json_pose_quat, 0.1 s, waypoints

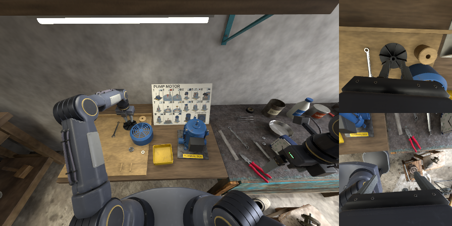R 173 -379 1172, 0 0 -100, 0 -100 0, 104. L 602 269 932, 0 0 -100, -6 -100 0, 29. Base. Camera 52 -2 1575, 69 -2 -73, -3 -100 0
{"right": {"position": [0.173, -0.379, 1.172], "rotation": [0.001, 1.000, 0.001, 0.001], "gripper": 0.104}, "left": {"position": [0.602, 0.269, 0.932], "rotation": [0.001, 1.000, -0.029, -0.002], "gripper": 0.029}, "base": [0.000, 0.000, 0.000]}

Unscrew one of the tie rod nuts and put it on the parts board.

{"right": {"position": [0.172, -0.381, 1.171]}, "left": {"position": [0.597, 0.250, 0.952], "rotation": [0.000, 0.994, -0.110, -0.002], "gripper": 0.021}, "base": [0.000, 0.001, 0.000]}
